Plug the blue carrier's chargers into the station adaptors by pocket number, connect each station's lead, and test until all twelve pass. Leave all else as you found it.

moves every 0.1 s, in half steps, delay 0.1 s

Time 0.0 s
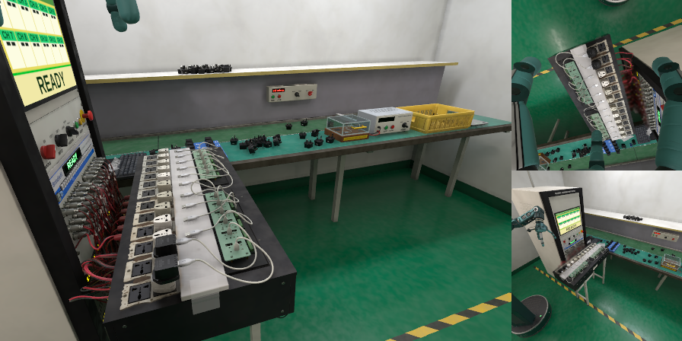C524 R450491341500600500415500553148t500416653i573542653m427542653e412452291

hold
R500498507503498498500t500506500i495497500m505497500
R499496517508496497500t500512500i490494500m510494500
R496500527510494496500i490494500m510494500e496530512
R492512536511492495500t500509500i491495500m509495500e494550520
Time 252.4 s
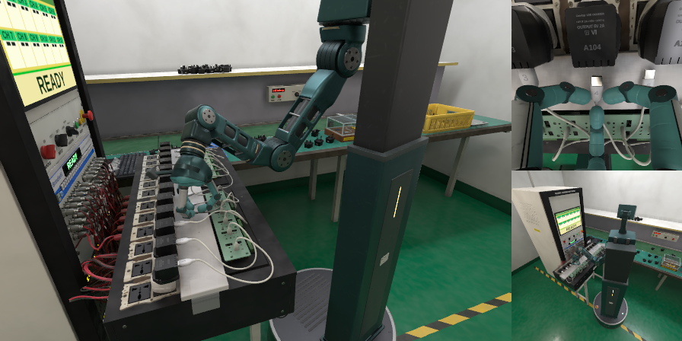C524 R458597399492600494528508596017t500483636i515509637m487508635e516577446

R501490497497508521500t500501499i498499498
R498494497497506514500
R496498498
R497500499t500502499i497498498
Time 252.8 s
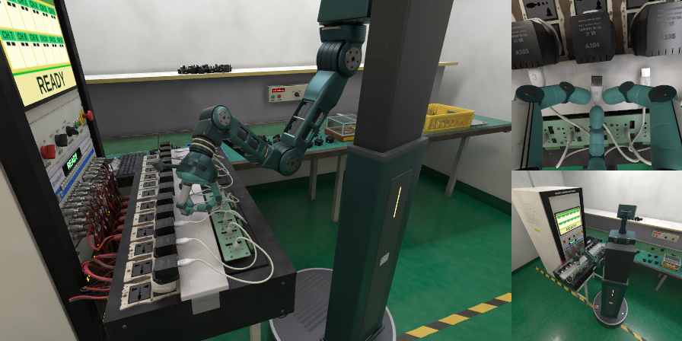C524 R457596398481598493532513594017t500483636i515509636m487508635e520580446

hold
Rt500503499m501500500
hold
R498500501
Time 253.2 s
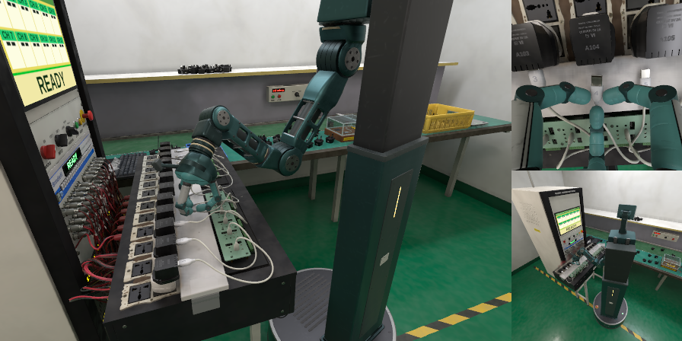C524 R457596399481598493532513594016t500483636i515509636m487507635e520580446

R496500500499498503500
R493500500499496503500
R490500499501494502500t500502499m499500500
R490500499
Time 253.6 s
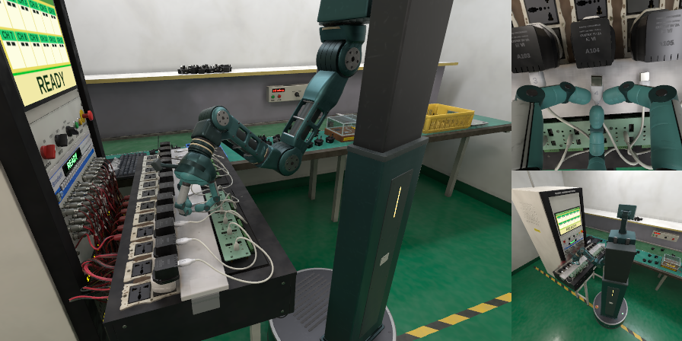C524 R456596398480598492529513595016t500483637i515509636m487507635e519580446

R492500498498498501500
R494498499
R497498499
hold
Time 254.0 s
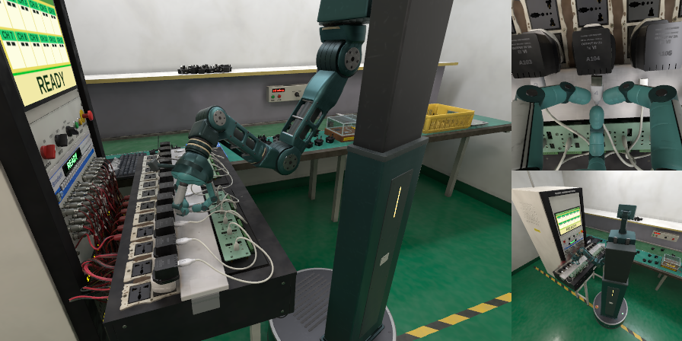C524 R454596398480598492528514595017t500483637i515509636m487508635e518579447

hold
R497500499502500499500
R496500498
R496502498
R498502497
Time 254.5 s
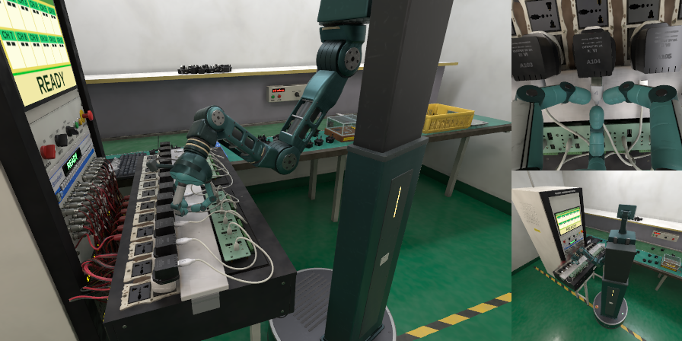C524 R454596398481598492528513595017t500483637i515509636m487508635e518579446

R498502497
R500502496
R499502498502498496500
R498500501504496491500
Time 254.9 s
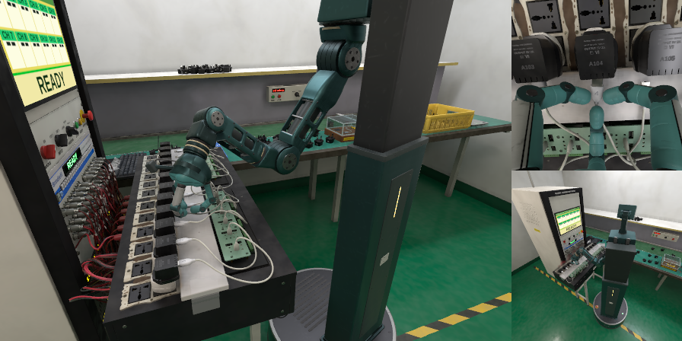C524 R453597397481598493528512595017t500483637i515509636m487508635e517578446

R498498501503494486500
R497496499502494485500
R497494502504494483500
R497492502505492485500
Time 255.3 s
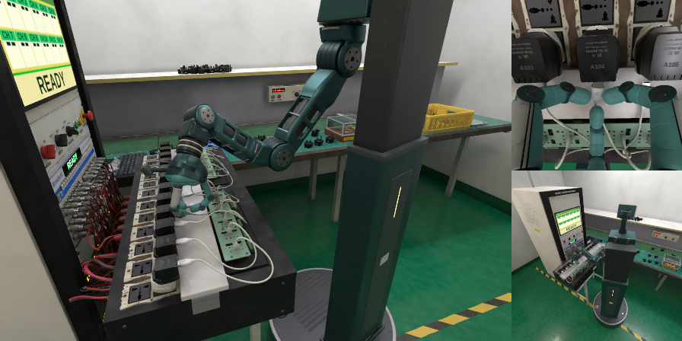C524 R453596398493600495525507597017t500483637i515509636m487508635e512574444

R497494502505492485500
R497494502504494483500
R497494502504494483500
R497494502503494486500t500503498m501500500
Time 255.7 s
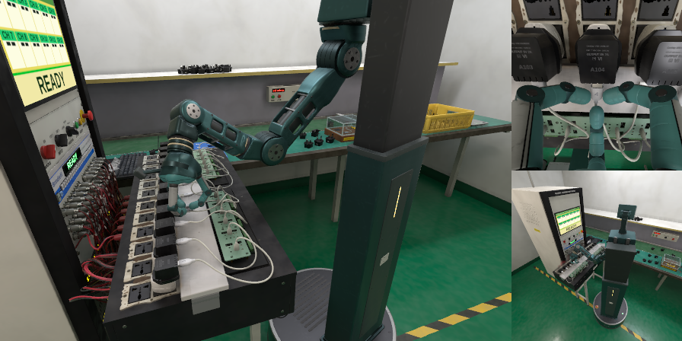C524 R453595398505600498520501598017t500483637i515509636m487508635e506568443

R496496500504496491500t500502498
R496496500501498494500
hold
hold
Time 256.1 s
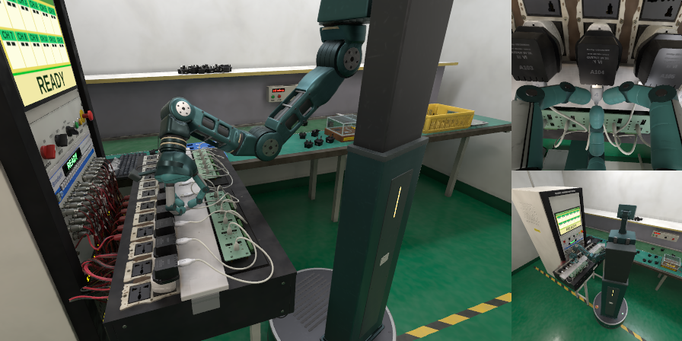C524 R453594398509600499518499598016t500483636i515509636m487507635e504565442

hold
R499498498
R496496498t500504498i495497497m502499499
R493496497t500506497i492496495m504498497
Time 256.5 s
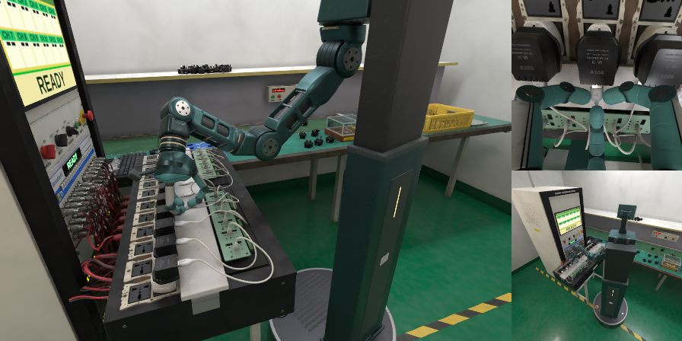C524 R452594398509600499518499598016t500483636i515509636m488507635e503565442

R492498498i493496496
Rt500507496i491495495m504498498
R494498499t500507495i490495494m503498498
Rt500508495i489494493
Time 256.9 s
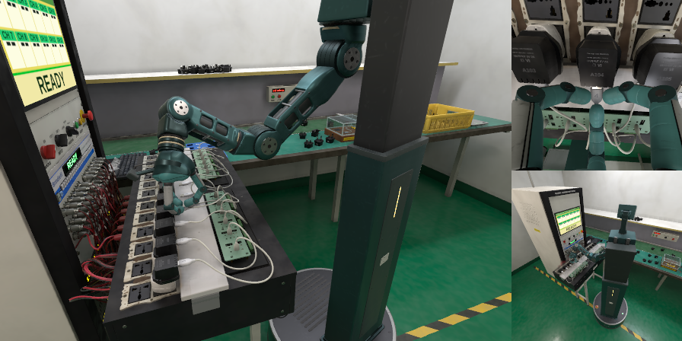C524 R452594398510600499518499598012t500483637i515509637m492505632e503564442

Rt500508494i489494492
R497500499t500506496i492495495
R500500500t500502498i497498498
R503500501502500499500t500499500i501500500m499501501
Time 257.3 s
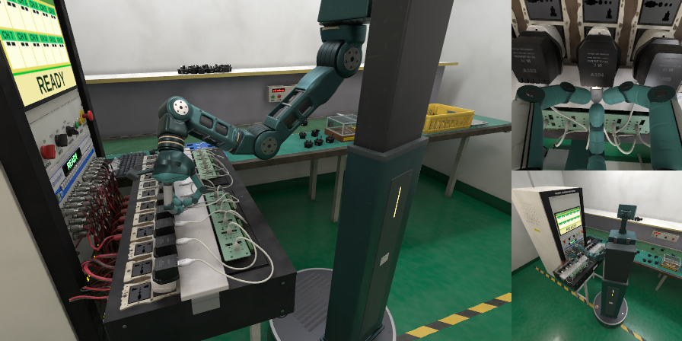C524 R452593398509600499518499598012t500483637i515509637m493504631e503565442

R509504504506502494500t500498500i501501500m498501501
R517506504510504489500t500498500i502501500m497502501
R519508504510504486500t500497500i503502500m496502501
R519508504509504487500t500498500i502501500m495503502
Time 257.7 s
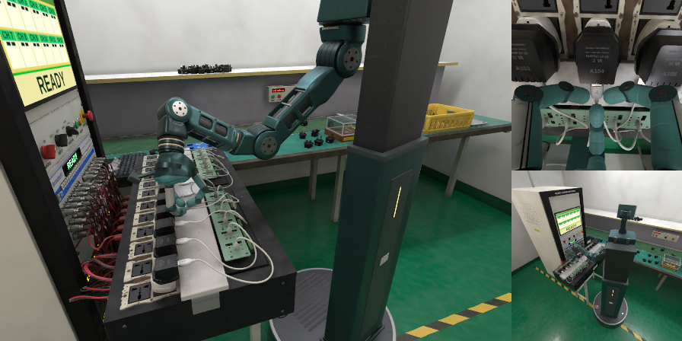C524 R455595399516599504520493598016t500481637i517510637m491505632e503563441

R511506502506502491500t500499500m494503503
Rm495503504
Rm496502503
hold
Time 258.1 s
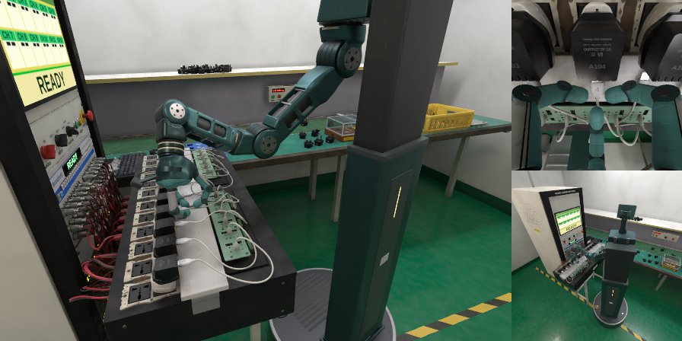C524 R456595399520598507520489597022t500479637i518510637m485509636e502563440

Rt500504500i497498500m501499501
R501502502t500506500i495497500m504498501
R501504502
R498504501498502501500t500505500i495497500m504497500
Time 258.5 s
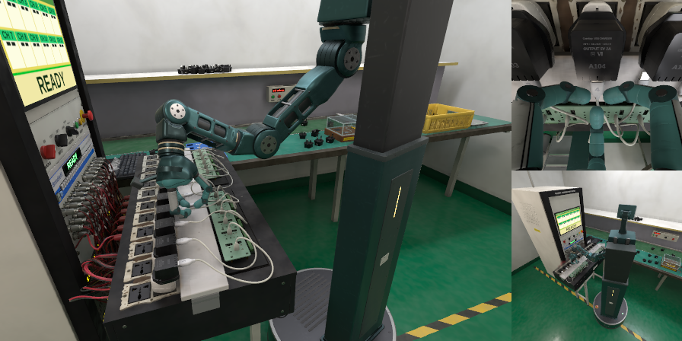C524 R456596399520598507520489597015t500485637i514508637m487508637e502563440

Rt500502498i497498498m503498498
R500500500500500500500t500506496i492495494m509495494
Rt500507495i491495493m510494493
R499498498t500504498i495497497m505497497
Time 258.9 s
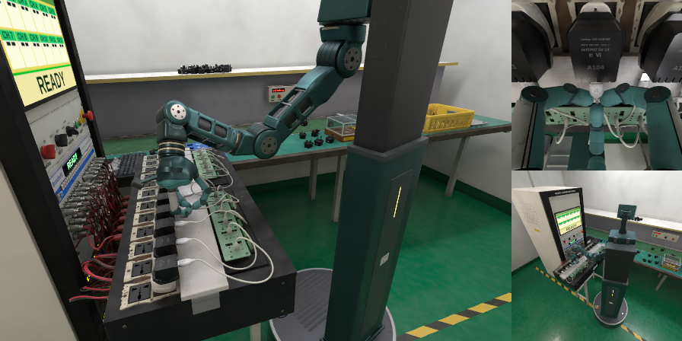C524 R456596399520598506521490597006t500488635i510506635m491505635e503563441

R497494499m504498498
R494492499t500504498i495497497m503498498
R492492498
R489492498
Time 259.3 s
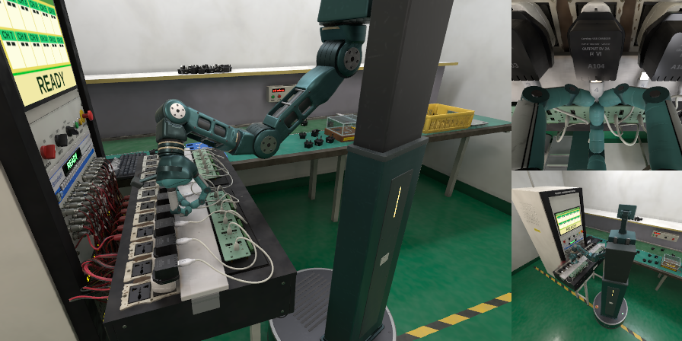C524 R456595399520598506521489597005t500488636i510506636m492505634e502563440

R486494497t500504498i495497497
R485496495m503498498
R483496496t500503498i496498498m503499499
R481496496t500503498m502499499
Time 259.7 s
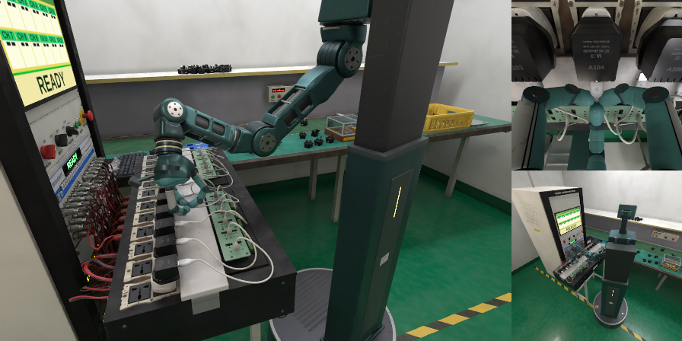C524 R455594399520598507520489597006t500488636i510506636m492505635e501561440

R481496496t500502499i497498499m501499500
Ri498499498
Ri498499499m501500500
R494500499
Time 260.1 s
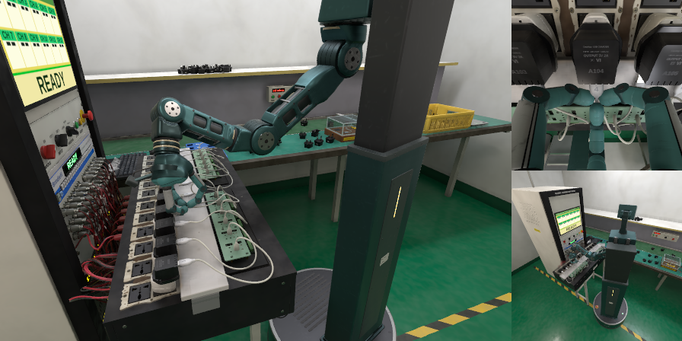C524 R454594399520598507520489597007t500487637i511506637m491505636e500560440

R501502502t500502499
R501502502
hold
R500500500m500500501
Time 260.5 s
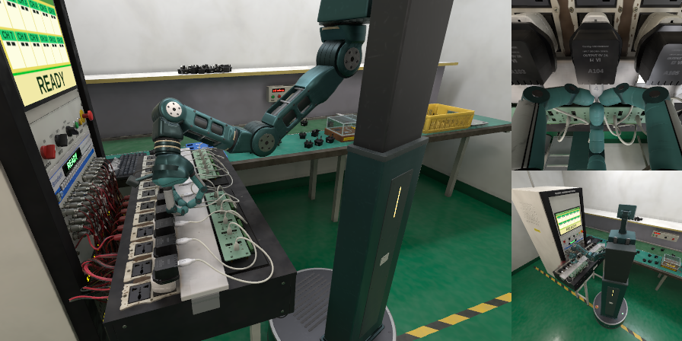C524 R454594399520598506521490597007t500487638i511506637m491505636e501561440

hold
Rt500502499i498499499
Rt500500499i500500499m498501501
Rt500496499i504502499m494503501
Rt500493499i506503499m492505501
Ri506503499m492505501
Rm494504501
Rm497501500
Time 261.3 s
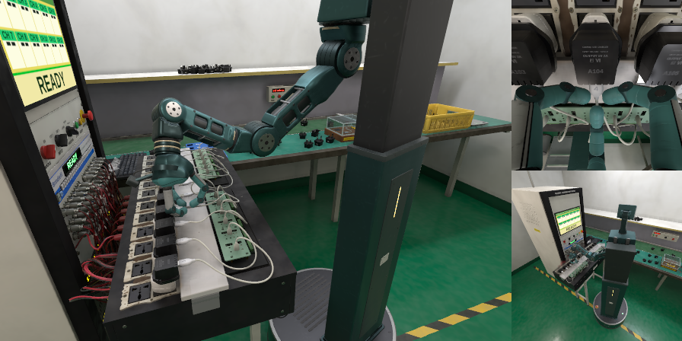C524 R454594399520598506521490597021t500481637i516509636m484509636e501561440

hold
hold
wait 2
R501496502
R501488502
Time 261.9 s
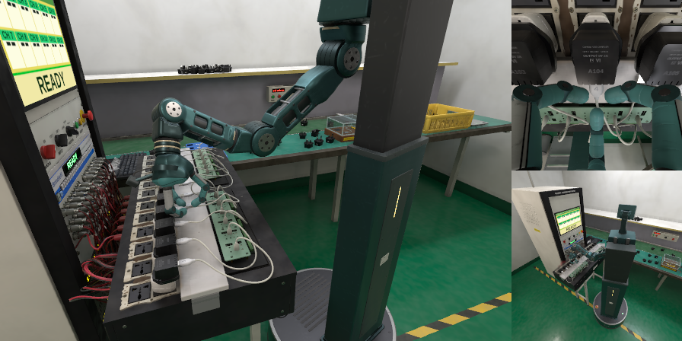C524 R454594399520598506521490597023t500480637i517510636m483510636e501561440

R504480507498500501500
R508476516498500504500
R511480536498500511500
R513486554496500517500
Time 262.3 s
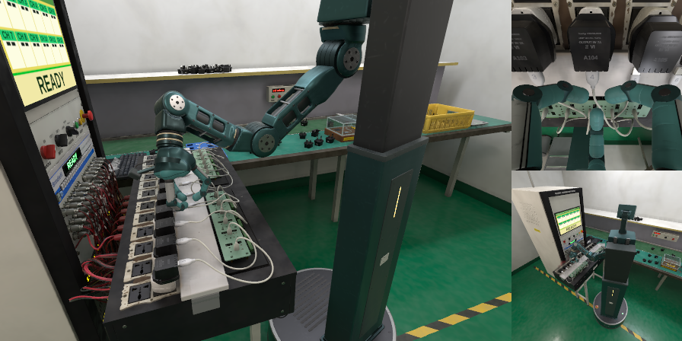C524 R455590402516599505521492597023t500480637i517510636m483510636e502564442

R515492564494500520500
R513498565494500520500
R511500550497500514500
R506500532498500508500
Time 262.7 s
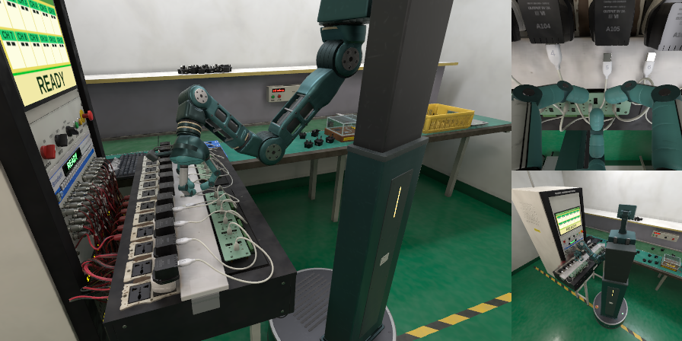C524 R458589415501600500522499598023t500480637i517510636m483510636e508573450

R502500515
hold
R500500500
hold
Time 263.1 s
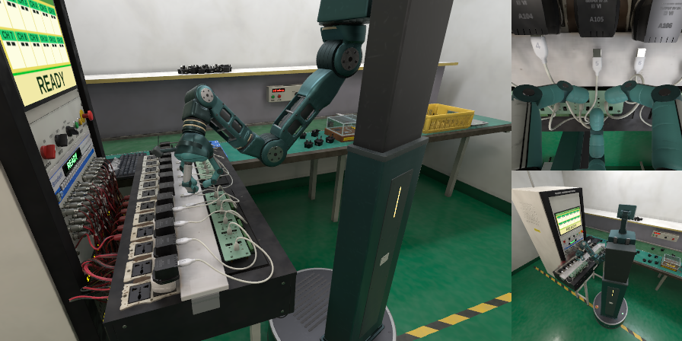C524 R458589417500600500522500598023t500480637i517510636m483510636e509574451

R500502500
R497508499499500498500
R492516498498500497500
R486528497497498492500
R481538496495498489500
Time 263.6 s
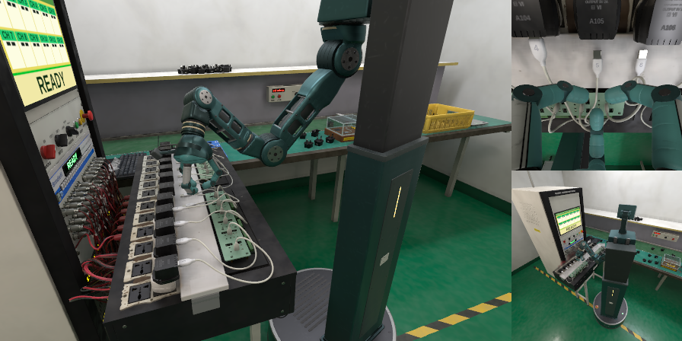C524 R457591417502600499522500598023t500480637i517510636m483510636e509574452

R483538496496500490500
R487534499497500495500
R492528498
R497522499
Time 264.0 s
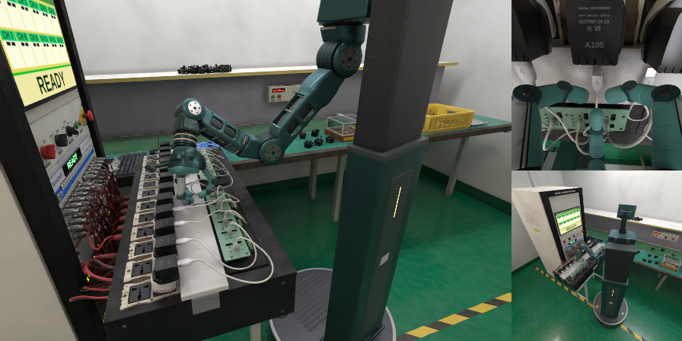C524 R454599416508600497521501598023t500480637i517510636m483510636e508574453

R499516498500500500500
R499512498
hold
Rm501500500
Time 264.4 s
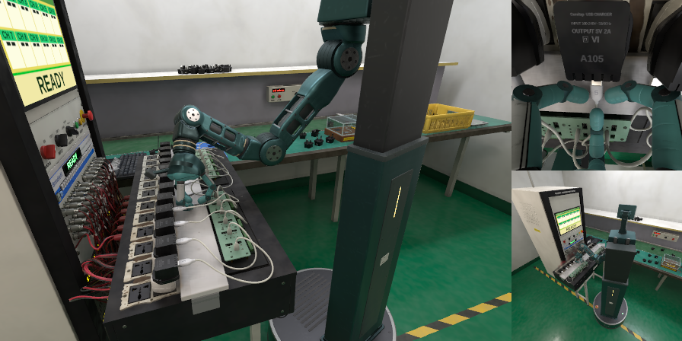C524 R453602416508600497521501598023t500480637i517510636m483510636e508574453

hold
hold
Rt500501500i499499500
Rt500502499i497499499m503499499
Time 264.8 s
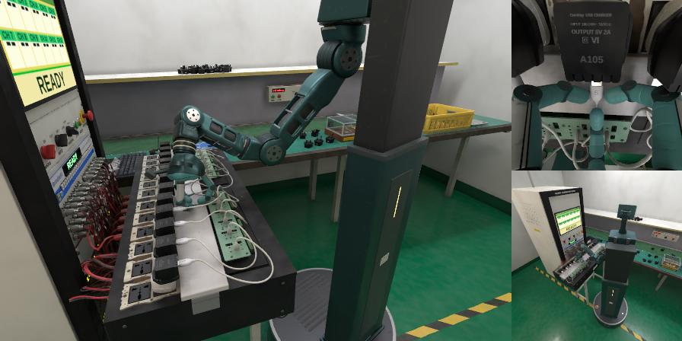C524 R453602416508600497521502598023t500480637i517510636m483510636e509574453

Rt500503498i497498498m503498498
Rm503498498
Rt500502499i498499499
hold
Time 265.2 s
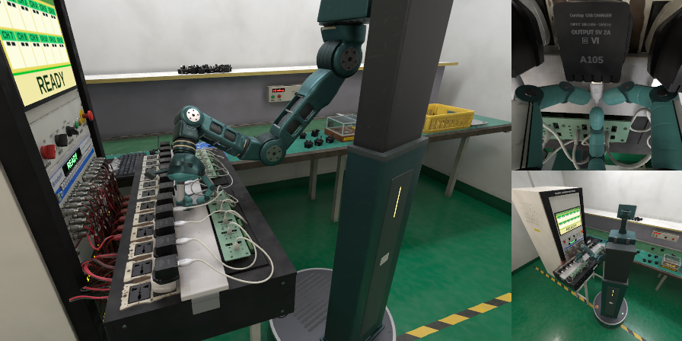C524 R453602416508600497521502598018t500482635i515509635m486508635e509574453

hold
Rm501499500
Ri498499499
Rt500502499
hold
R500500500t500504499i495497498m503498499
R500496500t500505498i494497497m504498498
R500492500501502502500i494496497
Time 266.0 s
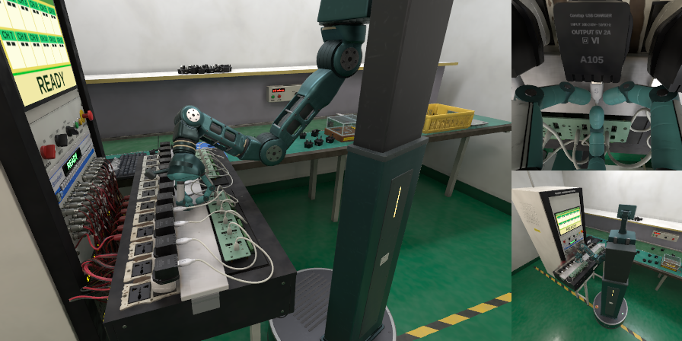C524 R453602416508600497521501598016t500483636i515509636m488507634e508574453

R500488500499502506500t500506497i493496496m503498499
R502486499498504511500t500505497m501499500
R501484497496508517500i494497497m500500501
R501486497497510521500t500503498i495497497m498501501
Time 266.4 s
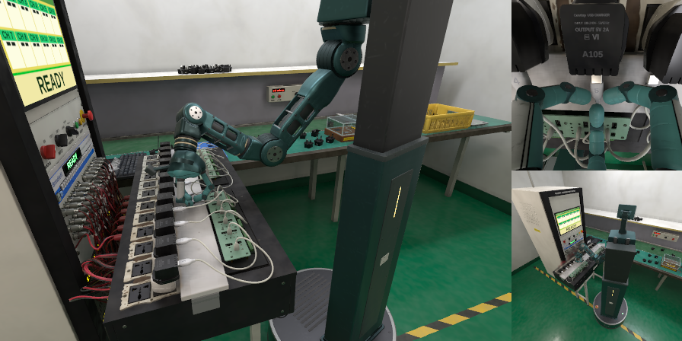C524 R453599415502600496523504597013t500483636i515509636m491505633e511576453

R501488497497510521500i496498498m497502502
R501488497497510521500t500502499i497498498m497502502
R498490497497510518500i498499499m497502502
R498492497497508514500t500501499
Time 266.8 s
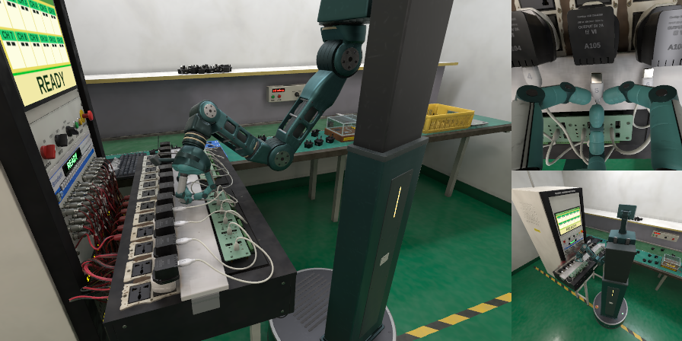C524 R453597415486599493529510595015t500483636i515509636m489507635e517580454

R496496498498504508500
hold
R497500499t500502499i497498498
Ri496498497m501499499
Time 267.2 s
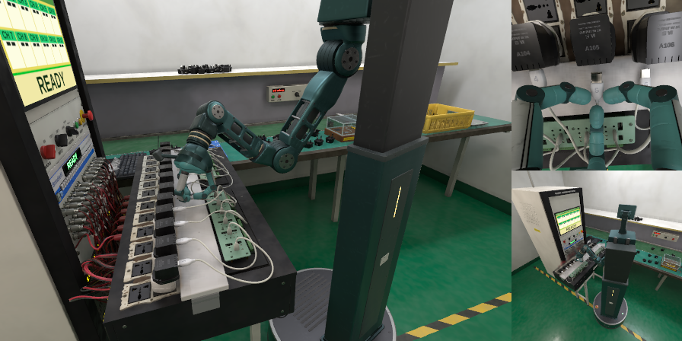C524 R452596414481598493531513594016t500483636i516509637m487507635e518581454

Rt500503499i496498498
hold
R500500500501502502500
R496500498502504506500
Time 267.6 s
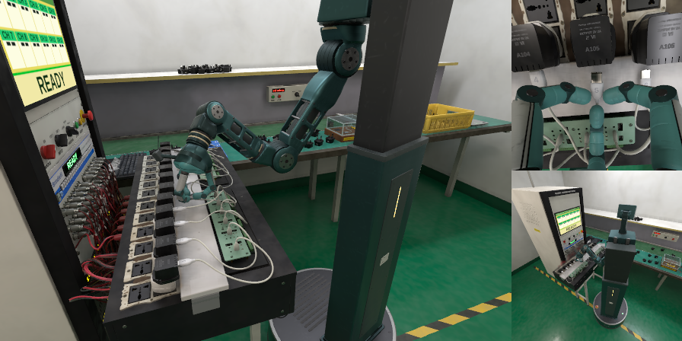C524 R452596414481598493532513594016t500483637i516509637m488507635e518581454

R493500497502504506500
R494500499i497498498
R496500498t500502499m499500501
R497500499
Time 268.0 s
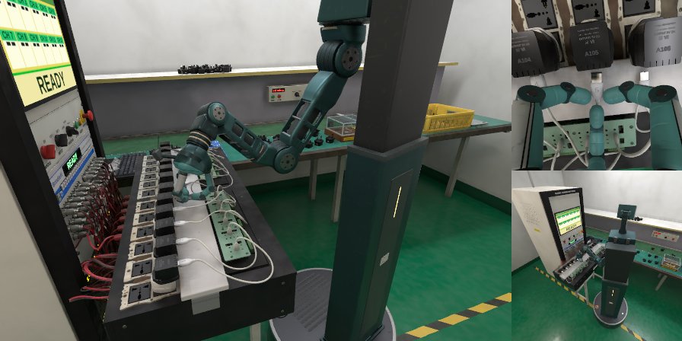C524 R451596414478597494533513593016t500483637i516509637m488507635e518581453

Ri498499499
Rt500501499
Rm499501500
hold
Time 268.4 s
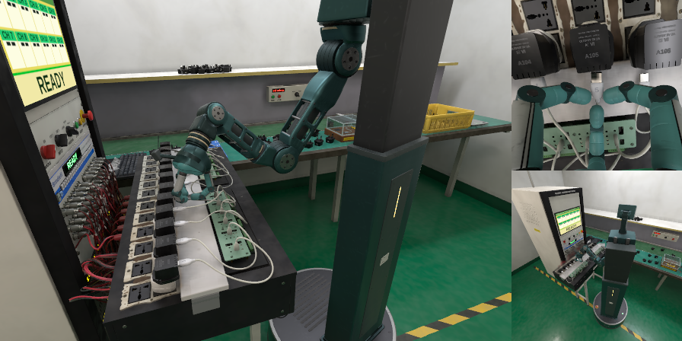C524 R450596414478597494533513593016t500483637i516509637m488507635e518581453

R497500499501500502500
R496500498t500502499
R498502497i497498498m501499500
R498502497t500503499
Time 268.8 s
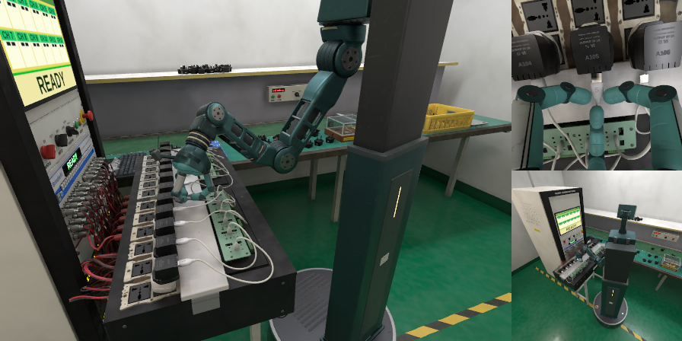C524 R450596413477597495533513593017t500483637i516509637m487508635e518581453

R500504496
R499502498501500497500
R500500500502496492500t500502499
R497496502503494486500i497499499
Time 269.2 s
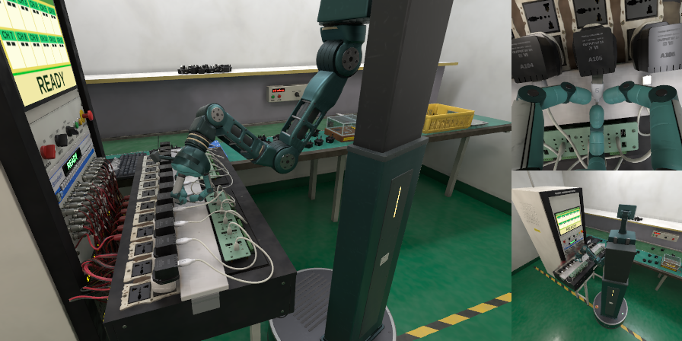C524 R450597413479598495533512594016t500484637i516509637m488507635e517580453

R497494502505494485500m499500501
R497494502505494485500t500501499i498499499
R498494501502494485500
R498494501502494485500
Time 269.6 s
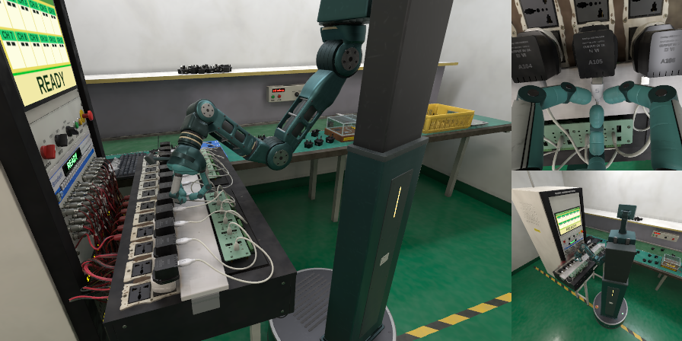C524 R449596413490599497529506595016t500484637i516509637m487507636e511576451

R497494502505494485500m499501500
R497494502505492485500
R497494502503492486500
R497494502502496489500
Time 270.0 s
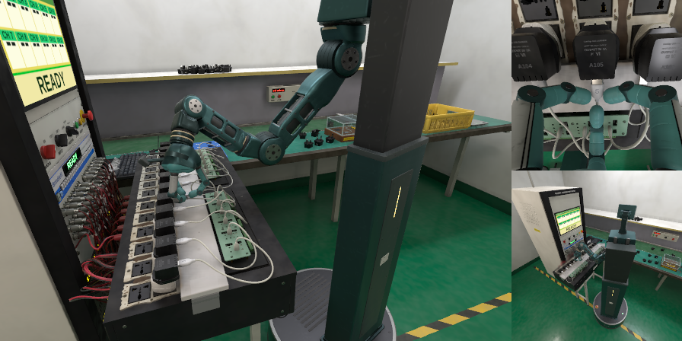C524 R449595414501600500525500597017t500483637i516509637m487508636e505571450

R498494501502498492500
R498496501501500494500
hold
hold
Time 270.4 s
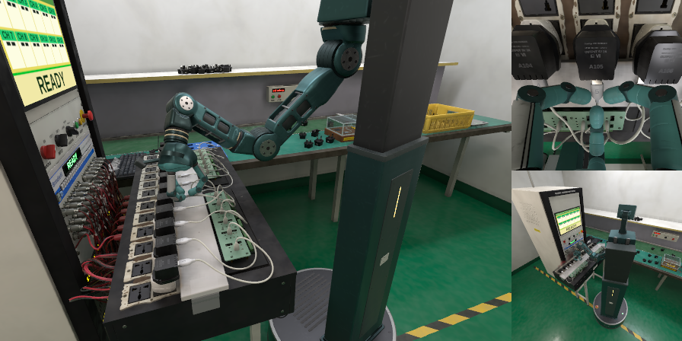C524 R449594414507600501524497597017t500483637i516509637m486508636e503568450

hold
R497498499t500503498i496498497m502499498
R494496499t500505497i492496495m506497496
R493496497t500508495i489493492m509495494
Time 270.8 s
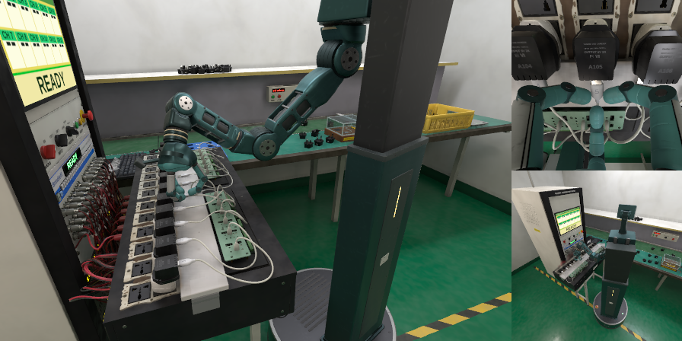C524 R449594414507600501524497597016t500483637i516509637m487508635e503568450

R492498495t500509494i488493491m508495494
R493500497i488493492m505497497
Rt500508495i489494493m501499500
Rt500507495i490494493m499501502
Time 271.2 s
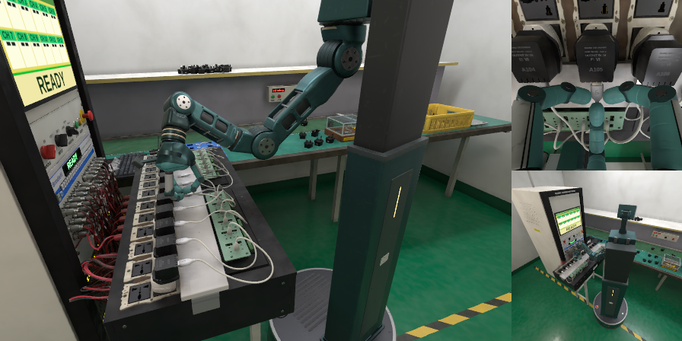C524 R448593414507600501524497597010t500484637i515509637m495503630e502567450

Rt500507496i491495494m497502502
Rt500505497i494496496m498501501
R500500500t500502499i498499499m500500499
R503500501t500499500i501500500
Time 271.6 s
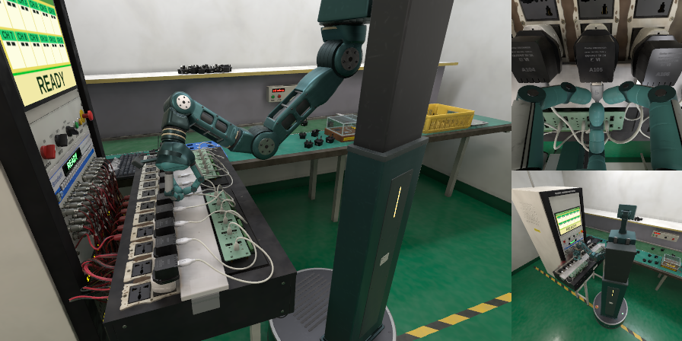C524 R448593414507600501524497597011t500484637i515509637m493504632e502567450

R507504503503498493500t500498500i501501500
R512508504506498487500t500497500i502501500m499501500
R515510505507498481500t500496500i503502500m493504502
R514510503507498481500t500498500i501501500m491505504
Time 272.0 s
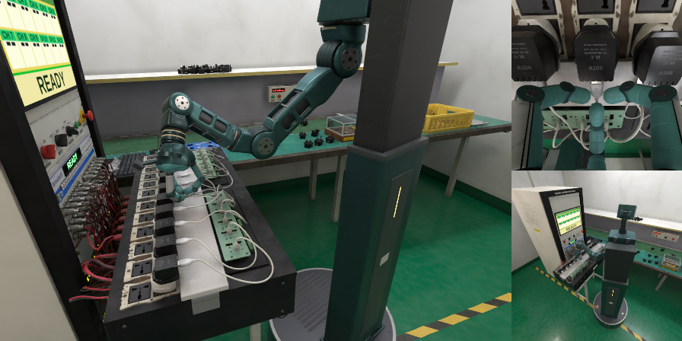C524 R450594414513599504522493597014t500481637i517510637m493504631e501566449

R508506502504498488500t500499499m492505504
Rm494503504
hold
hold
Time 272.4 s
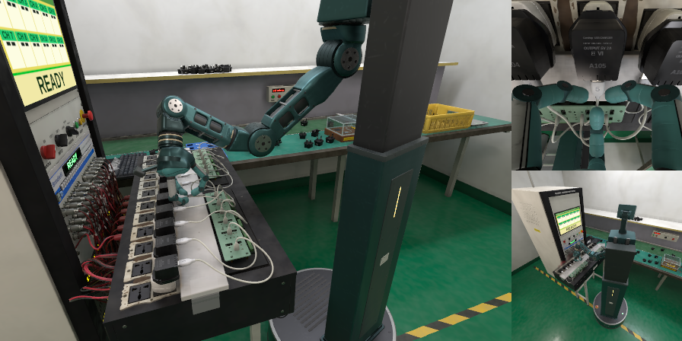C524 R451595415520598506521489597022t500480637i518510637m485509635e500564449

R498502501t500504500i497498500m501499501
R497504502t500506500i495497500m504498501
R498504501
Rt500505500i495497499m504497500
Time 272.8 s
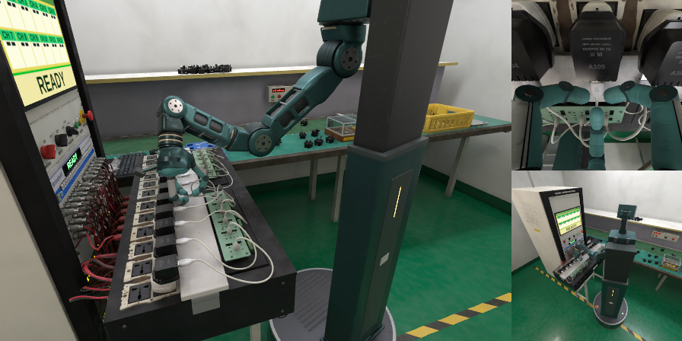C524 R451596415520598506521489597016t500484637i514508637m485508637e500564449

Rt500501499i497498498m503499498
Rt500505496i492495494m509495494
R498498501t500506495i490494493m510494492
R497494499t500505498i493496496m507496496
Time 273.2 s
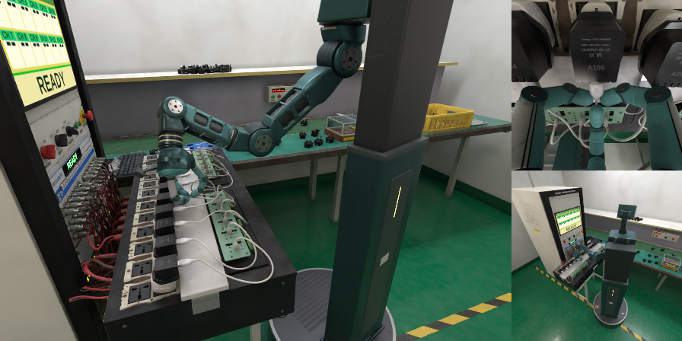C524 R451596415520598506521489597008t500487635i510506635m489506635e500565449

R494492499t500504498
R492490498t500505498i494496496m506496496
R489492498499500503500i493496495m507496495
R486496497
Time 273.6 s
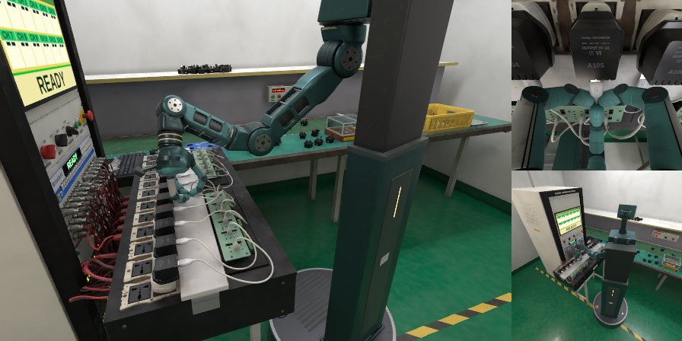C524 R451595415520598506521489597007t500488636i510505635m490506636e499564449

R485498495
R483496496i493496496m507496496
R481496496t500504498i494497497m506497497
R480496494i495497497m505497497
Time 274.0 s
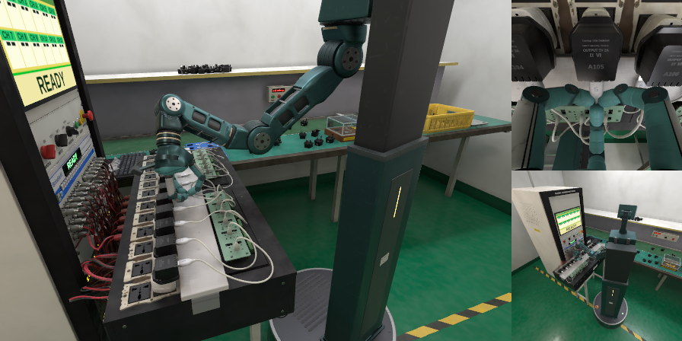C524 R450594415520598506521489597006t500488636i509505636m490506636e498562448

R482498495t500503498i496497497
Ri496498498m503498498
R496500500t500502499i497498498m503498498
R501502502i498499498m502499498
